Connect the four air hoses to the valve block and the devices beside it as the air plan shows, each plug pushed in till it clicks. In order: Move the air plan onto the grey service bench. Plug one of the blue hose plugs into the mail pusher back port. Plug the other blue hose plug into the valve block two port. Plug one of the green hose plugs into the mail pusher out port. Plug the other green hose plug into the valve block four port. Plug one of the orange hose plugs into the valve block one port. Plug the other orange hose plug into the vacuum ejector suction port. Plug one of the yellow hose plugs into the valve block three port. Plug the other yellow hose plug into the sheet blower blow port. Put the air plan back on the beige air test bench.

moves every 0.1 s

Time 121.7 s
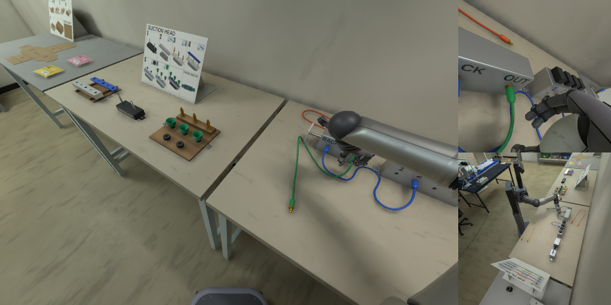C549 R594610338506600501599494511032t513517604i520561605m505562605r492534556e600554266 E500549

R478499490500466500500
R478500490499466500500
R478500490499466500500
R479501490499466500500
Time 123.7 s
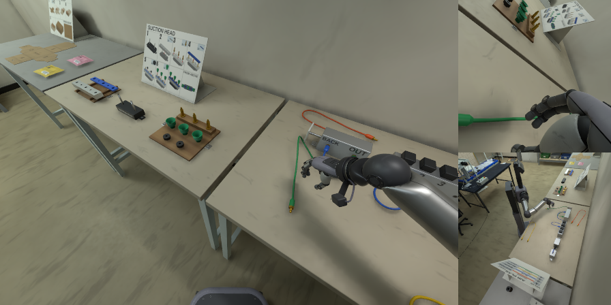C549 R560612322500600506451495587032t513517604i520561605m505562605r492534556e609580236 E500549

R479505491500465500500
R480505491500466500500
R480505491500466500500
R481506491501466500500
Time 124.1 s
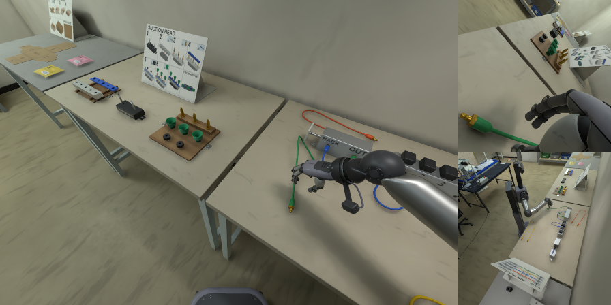C549 R554614319498600506422495563032t513517604i520561605m505562605r492534556e609576239 E500549

R481507492501467500500
R483507493501472500500
R484507493500478500500
R487506495500485500500
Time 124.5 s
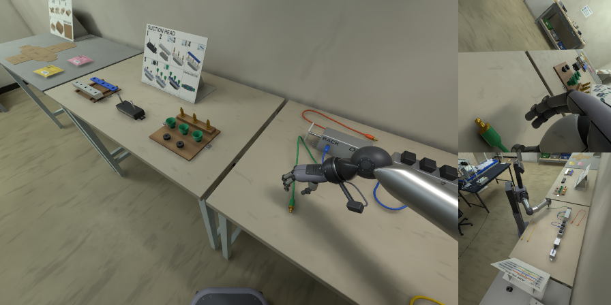C549 R548616316496600506406494534032t513517604i520561605m505562605r492534556e609570245 E500549

R492504496
hold
hold
hold
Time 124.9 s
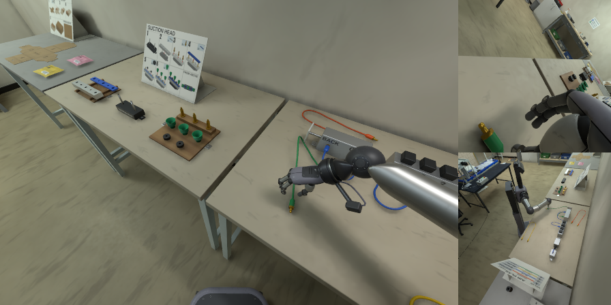C549 R546617315496600505404494527032t513517604i520561605m505562605r492534556e609568246 E500549

R502508499500499499500
R506517498
R508524497
R507526497
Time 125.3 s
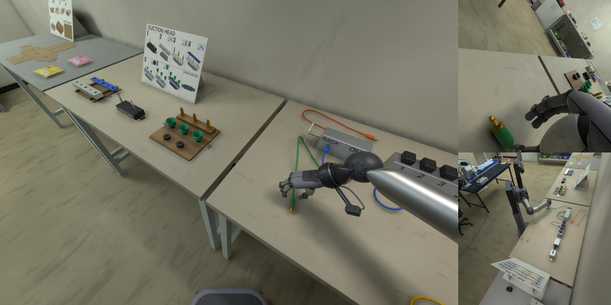C549 R548622315496600505404495526032t513517604i520561605m505562605r492534556e609569246 E500549

R504523498
R502518499
R500511500
hold
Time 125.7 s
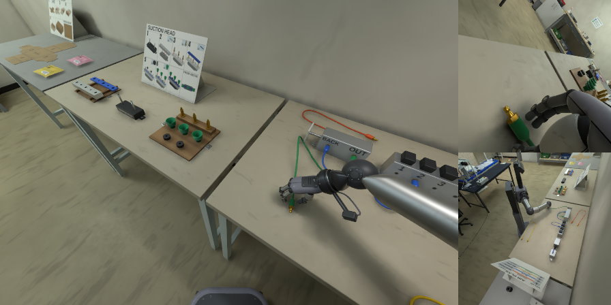C549 R549628315496600505404495526032t513517604i520561605m505562605r492534556e609570246 E500549

hold
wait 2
R499501500t500504500i500495500m500495500
hold
Rt500504500i500495500
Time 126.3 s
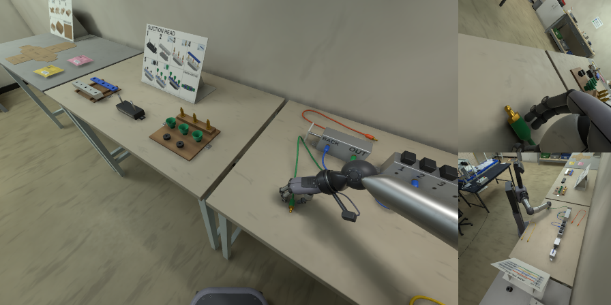C549 R549628315496600505404495526027t513519604i520558605m505558605r492534556e609570246 E500549

Rt500504500i500495500m500495500
Rt500504500i500495500m500496500
Rt500504500i500495500m500495500
Rt500504500i500494500m500495500
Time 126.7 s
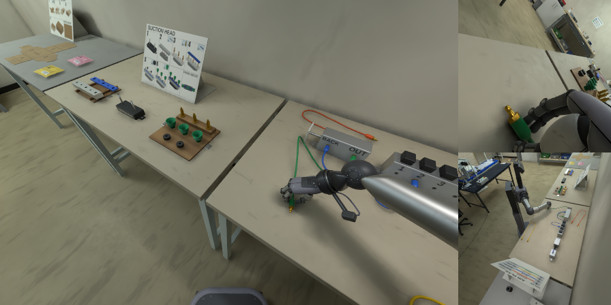C549 R549628315497600505404495526020t513521604i520553605m505554605r492534556e609570246 E500549

Rt500505500i500494500m500495500
Ri500494500m500495500
Rt500501500i500499500m500495500
Rm500495500
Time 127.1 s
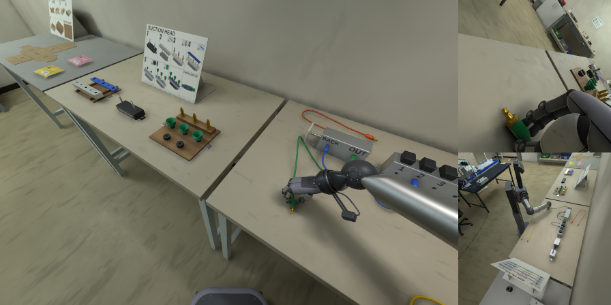C549 R549628315497600505404495526013t512523605i521549606m505547605r492534556e609570246 E500549

Rm500495500
Rt500503500i499496499m500500499
R499500500t501508498i499494498m500499498r500500499
R499494500t501513497i498492498m500497498r500500497
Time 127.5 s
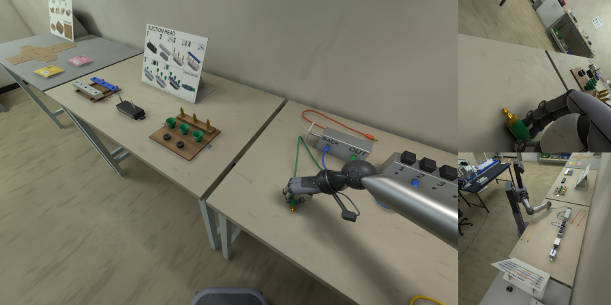C549 R549628315497600505404495526011t512523605i520548606m505545605r492534556e609570246 E500549

R499487500t501514496m500496498
R499476500t501511497m500497499
R499469499t501509498r500500498
R499467499i499493498r500500498
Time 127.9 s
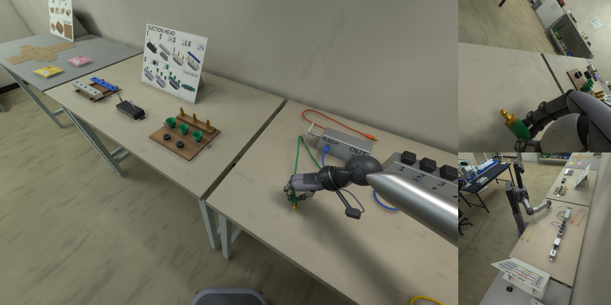C549 R549623315496600505404495526010t512525604i520548606m505545605r492534553e609570245 E500549

R499469500r500500498
R499479500r500500498
R499488500
hold
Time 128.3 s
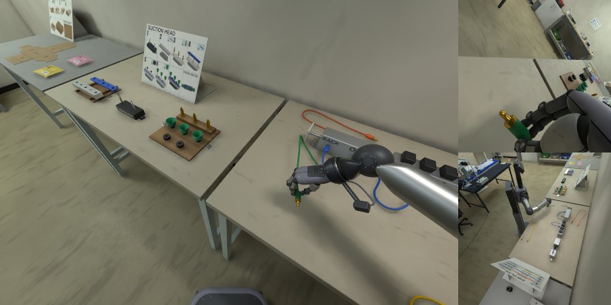C549 R549615315496600505404495526010t512524605i520548606m505545605r492534550e609570244 E500549

Rr500501498
hold
R499499500
B499497499
Rr500501499 B495489495
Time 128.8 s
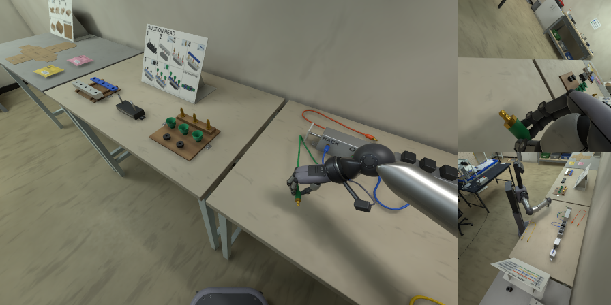C549 R549615314496600505404495526010t512524605i520548606m505545605r492535548e609570244 E500549

B490477489
B485464483
B480454478
B476446474
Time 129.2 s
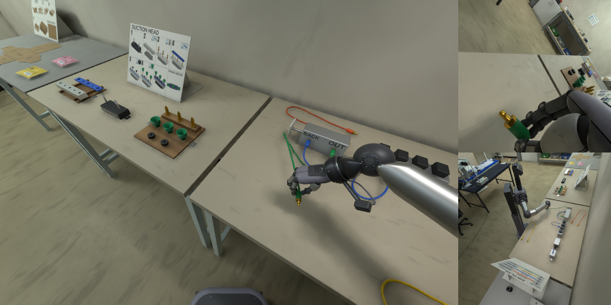C549 R549615314497600505404495526010t512524605i520548606m505545605r492536547e610570244 E500549

B474441472
B473439471
B473440472
B475444473
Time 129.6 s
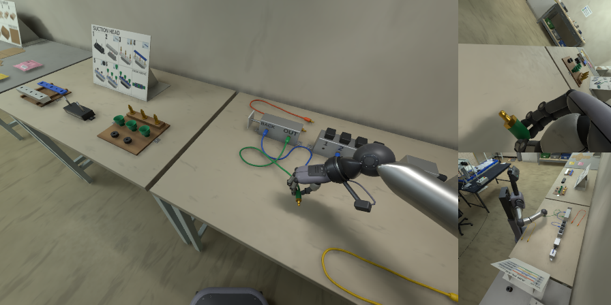C549 R549615314496600505404495526010t512524605i520547606m505545605r492536547e612570242 E500549

B478450476
B482459480
B487470486
B492482491
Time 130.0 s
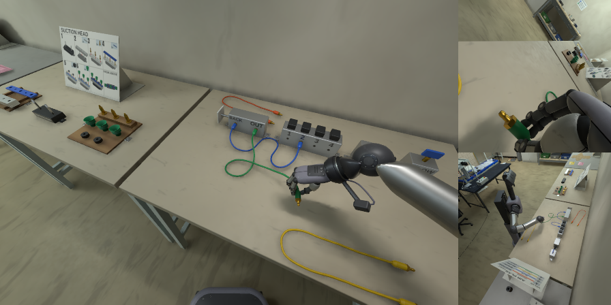C549 R548615315496600505404495526010t511524605i520547606m505545605r492536547e609570244 E500549

hold
hold
hold
hold
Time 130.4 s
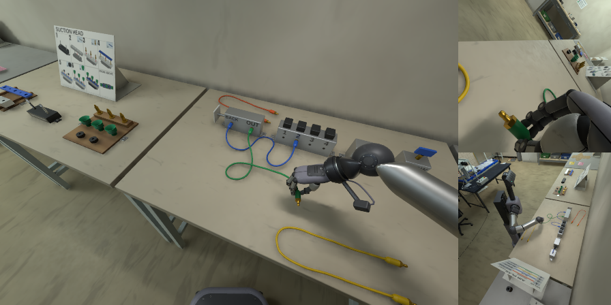C549 R549615314497600505404495526010t511524605i520547606m505545605r492536547e609570244 E500549

hold
hold
hold
hold
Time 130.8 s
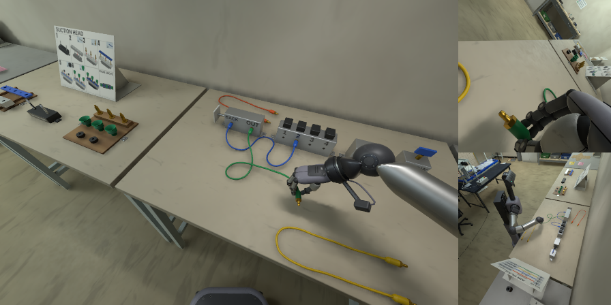C549 R549615315496600505404495526010t511524605i520547606m505545605r492536547e609570244 E500549

R501499502500507500500
R504500504500514500500
R507500507500522500500
R509500509500527500500
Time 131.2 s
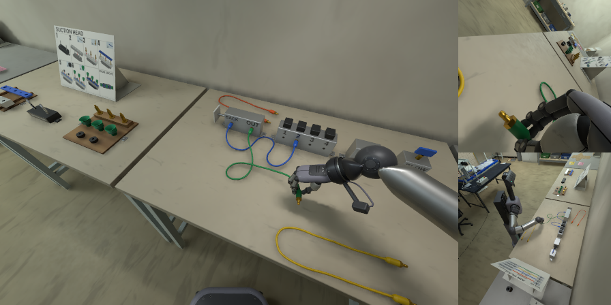C549 R550615316497600505407495537010t511524605i520547606m505545605r492536547e609572242 E500549

R510500510501530500500
R510499511501532500500
R510499511501533499500
R510499511500533499500
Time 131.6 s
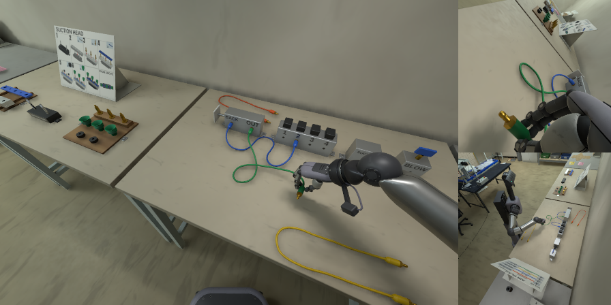C549 R553615319499600507422495563010t511524605i520547606m505545605r492536547e609577238 E500549

R510500511500533500500
R510500511500533500500
R510500511501534500500
R510500512501534499500
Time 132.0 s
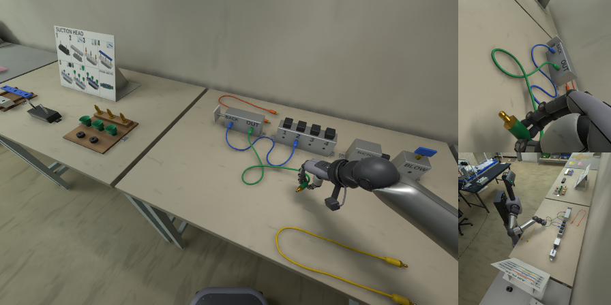C549 R558615323502600506454496589010t511524605i520547606m505545605r492536547e609577238 E500549

R510499512501534499500
R511499512500533500500
R511499512500533500500
R511500511500533500500
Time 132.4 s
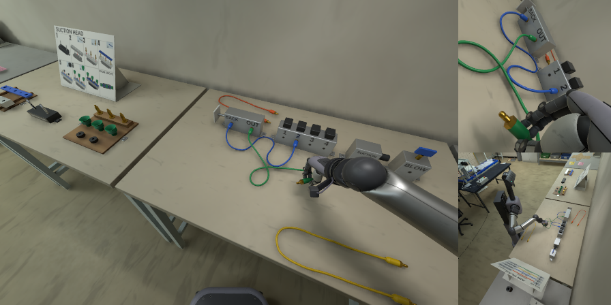C549 R561615326504600505485495599010t511524605i520547606m506545605r492536547e609573242 E500549

R510500511500533499500
R510500511501534499500
R510500512501534499500
R510500512501534500500
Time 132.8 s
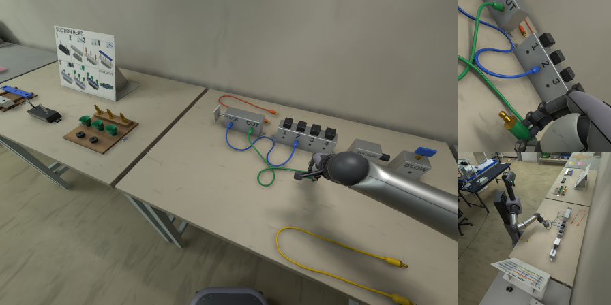C549 R565615329507600503522495598010t511524605i520547606m506546605r492536547e607564250 E500549

R511500512500533500500
R511499512500533500500
R511499511500533499500
R510499511500533499500
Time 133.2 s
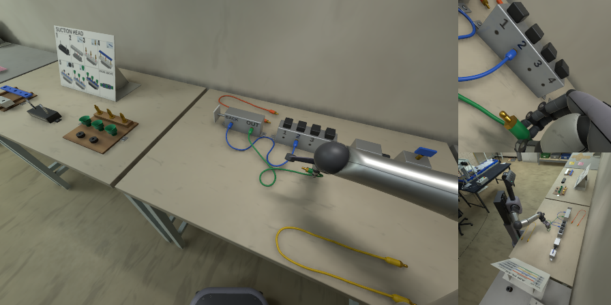C549 R569616334507600500559495580010t511524605i520547606m506546605r492536547e603555260 E500549

R510500511500533499500
R510500512500533499500
R510500512500533499500
R510500512500533500500e480496528
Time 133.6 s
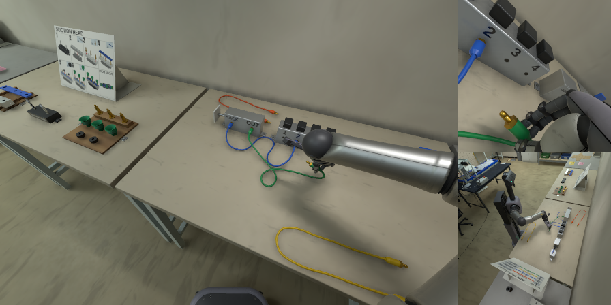C549 R573616337507600497584495554010t511524605i520547606m506546605r492536547e596550270 E500549

R510500512500533500500
R510501511500533500500
R510501512500533499500
R509502512500533499500t502511497i499493497m499495498
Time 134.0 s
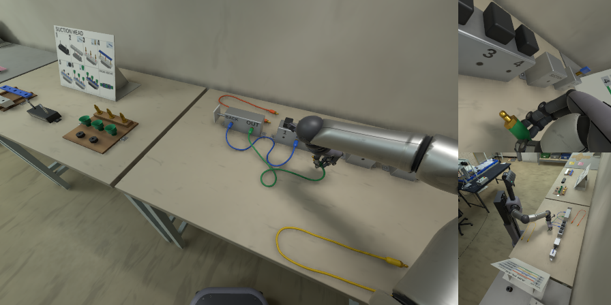C549 R576616341506600495598495519010t511524605i520547606m506546605r492536547e589549278 E500549

R508502512500533499500t502513497i498492497
R508502512500532500500e480510524
R507502511500529500500m500495498
R506503510500525500500r500501499
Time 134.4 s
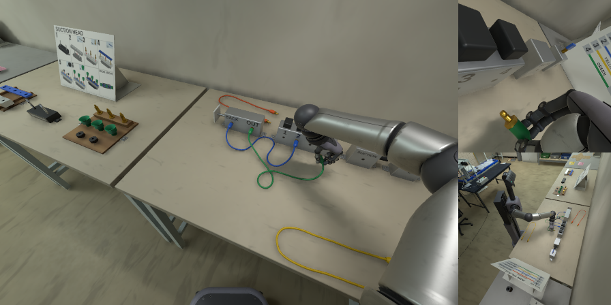C549 R579617345504600493599495484009t511525605i520547606m505545605r492536547e583552286 E500549

R506504511500517500500
R506504513500510500500
R504503510500505500500
R502502506
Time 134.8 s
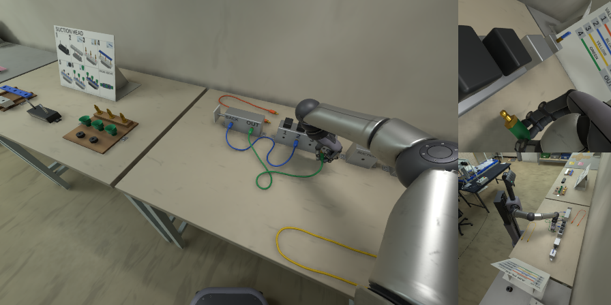C549 R581619349502600492595495468009t511525605i520547606m505545605r492537546e578555290 E500549

Rt502510498i499493498m500496498
Rr500500501
hold
Rt502511497m499495498
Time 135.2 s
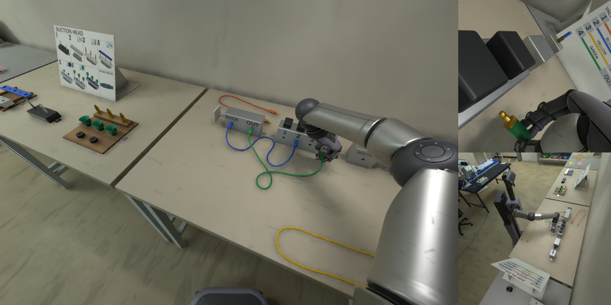C549 R581619350502600492594495468009t511524605i521547606m506545605r492537547e577555291 E500549

R500499499501502500500
R502499501501506499500
R503499502501511499500
R504500503501513499500
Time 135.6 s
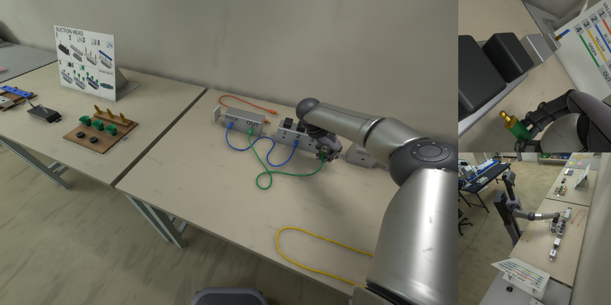C549 R582619350502600492593495463009t511524605i521547606m505545605r492537547e577556292 E500549

R504500503501512499500
R503501503e492502505
R503501503e493500504
R502501504501501500500
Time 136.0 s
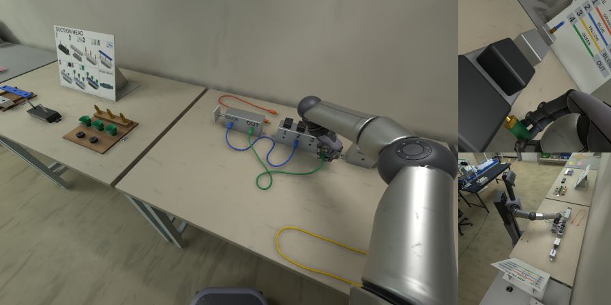C549 R584620351502600493588495453009t511524605i521547606m505545605r492537547e574557294 E500549

R502500504
R501501503
R501500503
R501499504
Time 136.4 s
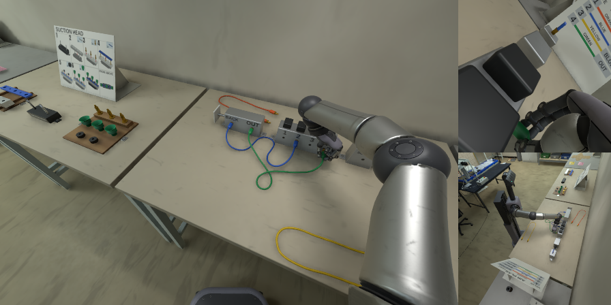C549 R584621353502600493588495453009t511524605i521547606m505545606r492537547e573557294 E500549

R500498503
R500498502
hold
Rt502513497i498492497m500494497
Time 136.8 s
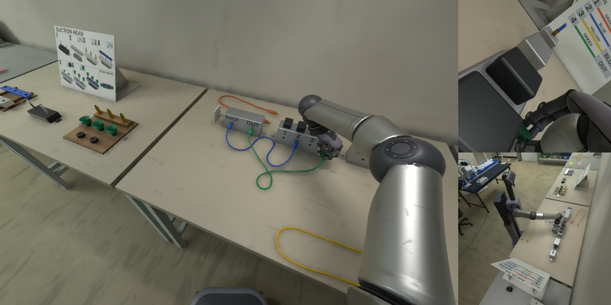C549 R585620354502600493588495453009t511524605i521547606m505545606r492537547e572558295 E500549

Rt503514496i498491497
hold
Rt503517495i497490496m499492496
R500499501t504525491i496486494m499488494r500499500
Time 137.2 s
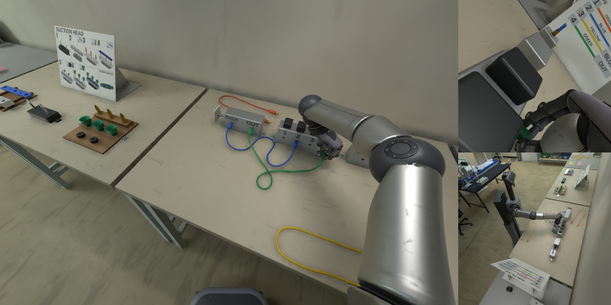C549 R585620354502600493588495453009t511525605i521547606m505545606r492537547e572558295 E500549

R500499503t505530487i495483493m499486492
R501499505t505531487
R501499507
R502499509m499486492r500501499
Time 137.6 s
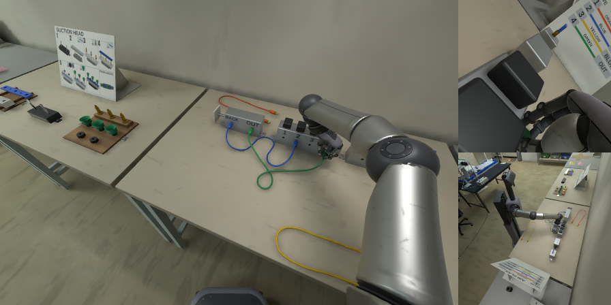C549 R585620355502600493588495453006t509526604i524546606m504544605r492536547e571559296 E500549

R501499511
R501498512
R502499514t507530487i492483493m498485492
R502499513
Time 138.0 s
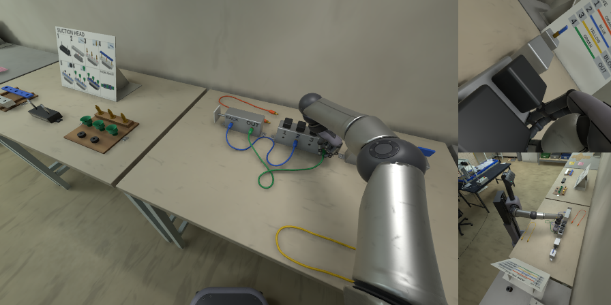C549 R586620357502600492588495453006t508526604i524546606m506545606r492537547e569561299 E500549

hold
hold
Rt508531486i492482492m498484491
hold
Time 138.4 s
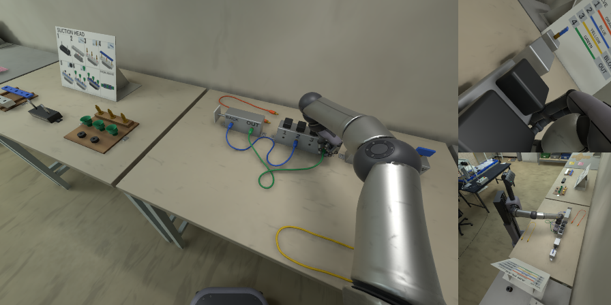C549 R586620358502600492588495453006t508526604i522546607m505544606r492537547e568561299 E500549

hold
R501499504
R500499500
R499499496
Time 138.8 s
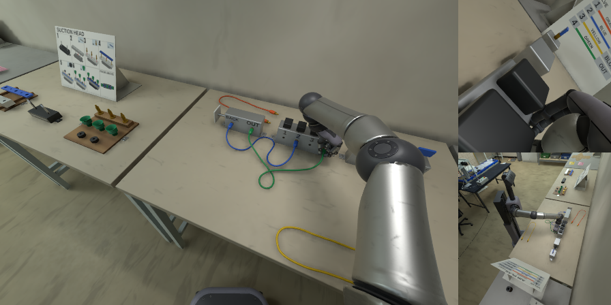C549 R586620357502600493588495453006t508526604i521546607m505544606r492537547e569560298 E500549

R497499494
R497499494
Rt506528489i495482493m499486493
Rt506530487i494482492m499486492
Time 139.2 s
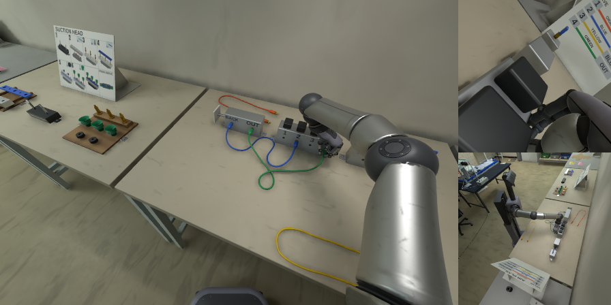C549 R585620355502600494588495453006t509526605i521546607m505543606r492537547e570558295 E500549

Rt507531486i494481491m499485491
Rt506532486
Ri492482492m498485491
hold
R498498497t506529489i493485494m499488493r500499501
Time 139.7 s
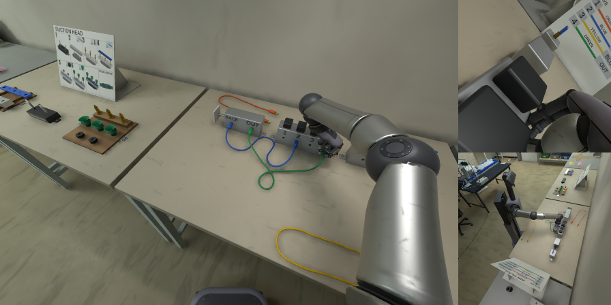C549 R585620355502600494588495453006t510526605i522546607m505543606r492537547e570558295 E500549

R499498498t504514495i498497498m500500497r500498504
R500498499t503497499i501509499m500513499r500498505
R500499499t503491500i503510499m500515500r500497506
R500496499t502489500i501515498m500518500r500499506
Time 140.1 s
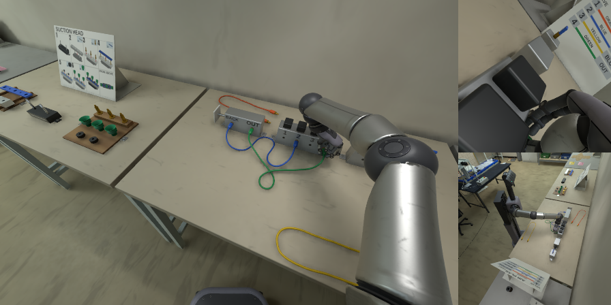C549 R585620355502600494588495453012t511525604i520550606m506549605r492535550e570558296 E500549

R499490498t502490500i500510499m500510500
R498480496t500496500
R497469494t500499500i500501500
R496460492t500502500m500499500
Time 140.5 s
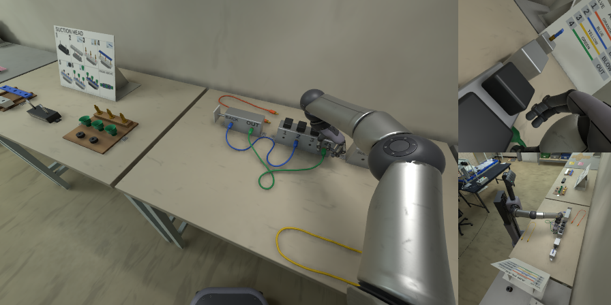C549 R585617355502600493588495453034t513515604i520562605m506562605r492534555e571556295 E500549

R495452490t500502500e499469489
R495451490e495466489
R495453490e492466489
R496461492e492473491
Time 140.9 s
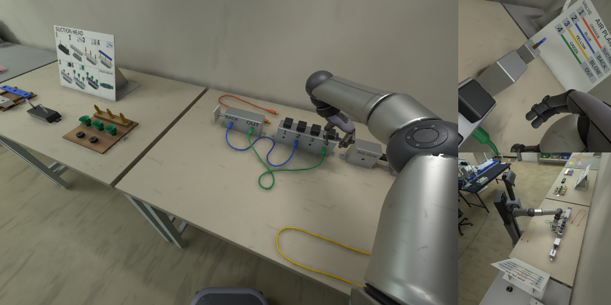C549 R584600352502600494588495453032t513517604i520562605m506561605r492534556e570545291 E500549

R497469494e493480493
R498479495e495487496
R498487497
hold
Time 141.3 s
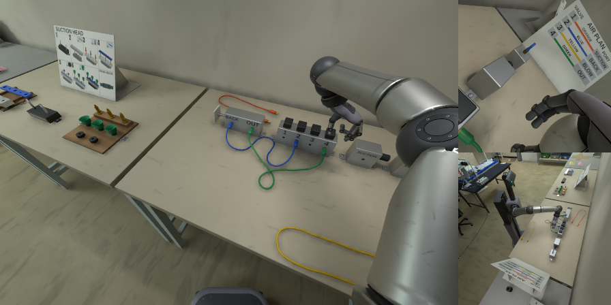C549 R584592350502600494588495453032t513517604i520562605m506561605r492534556e568540289 E500549

hold
hold
hold
B504499505
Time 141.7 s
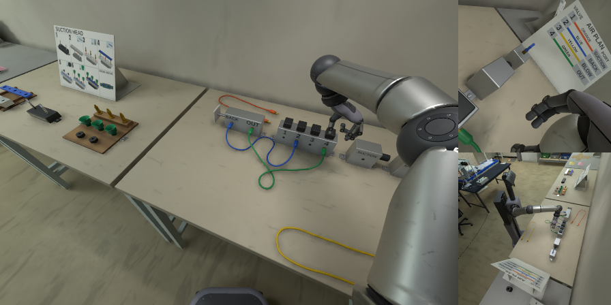C549 R583592350502600493588495453032t513517604i520562605m506561605r492534556e568539289 E500549

B516495519
B532490537
B544486550
B547485555
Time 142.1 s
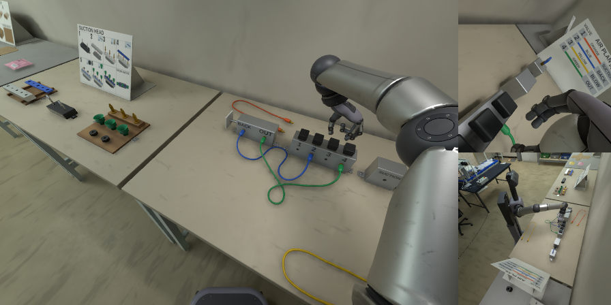C549 R584592351502600494588495453032t513517604i520562605m506561605r492534556e568540291 E500549

R499501502 B542487549
B530491535
hold
hold
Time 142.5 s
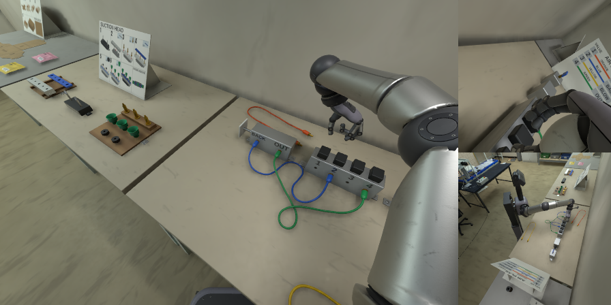C549 R583592349502600493588495453032t513517604i520562605m506561605r492534556e568539287 E500549

hold
hold
hold
hold
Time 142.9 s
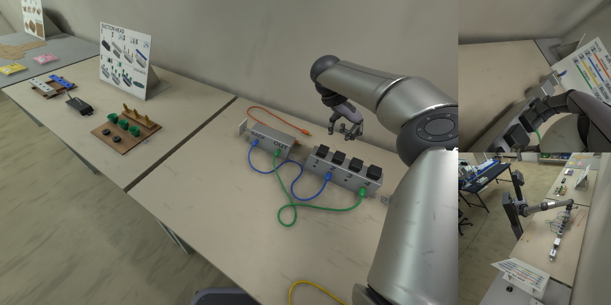C549 R583592350502600493588495453032t513517604i520562605m506561605r492534556e568540289 E500549

hold
hold
R496499507500494501500
R492500516499487502500e487500506
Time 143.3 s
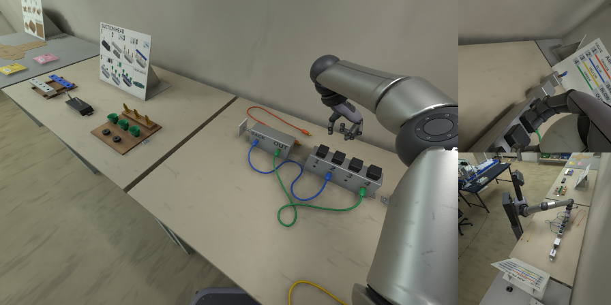C549 R583592351502600494589495454032t513517604i520562605m506561605r492534556e568540290 E500549

R488500527499479502500
R485500533499474503500
R483500537499471503500
R483500539498469503500
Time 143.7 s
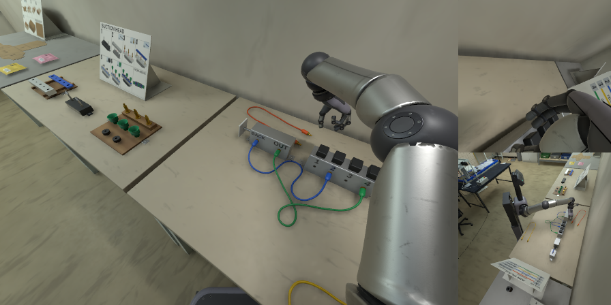C549 R579592362500600492598498482032t513517604i520562605m506561605r492534556e562541293 E500549

R482500540497468503500
R482501541497467503500
R481504540497467503500
R482509539497468503500
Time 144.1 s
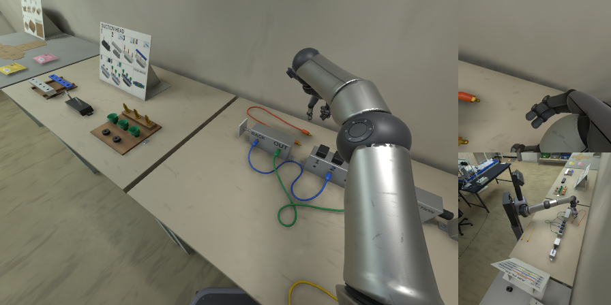C549 R574593373500599488599502513032t513517604i520562605m506561605r492534556e554548299 E500549

R484517535497468502500
R487525529497468501500
R490530520497470501500
R494532512497474501500
